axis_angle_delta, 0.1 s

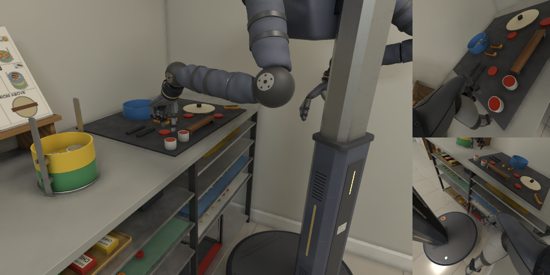R 118 -201 879, -38 7 -92, 63 74 -21, 96, tips 15 -12 123, 21 106 124, 4 106 125, -13 107 122, -28 104 102. L 297 387 895, -1 0 -100, -100 -6 1, 35, tips 15 -13 125, 15 -81 126, 6 -44 74, -10 -41 66, -22 -39 59. Base. Camera -576 800 1253, 77 -51 -39, -55 -84 0

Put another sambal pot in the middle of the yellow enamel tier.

right position: 0.0 0.0 0.0; thumb: 0.0 0.0 0.0; index: 0.0 0.0 0.0; middle: 0.0 0.0 0.0; ring: 0.0 0.0 0.0; little: 0.0 0.0 0.0
left position: 0.3 -0.9 -0.3; rotation: 0.01 -0.62 -0.79 0.9; thumb: 0.0 0.0 0.0; index: 0.0 0.0 0.0; ring: 0.0 0.0 0.0; little: 0.0 0.0 0.0
base: 0.0 0.0 0.0
